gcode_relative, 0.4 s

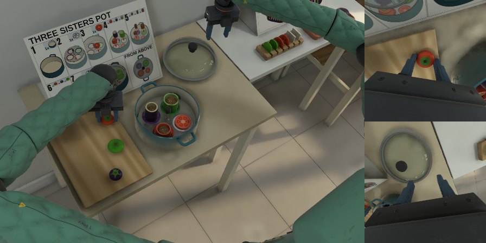R 894 -56 962, 0 0 -100, 2 -100 0, 58. L 708 386 830, 0 0 -100, -17 -99 0, 45. Base. Camera -20 449 1917, 50 -24 -83, -28 -95 10

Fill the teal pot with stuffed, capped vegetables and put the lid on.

T2 G91 G1 X-0.4 Y0.1 Z4.5 A0.0 B0.0 C0.0 S43.5
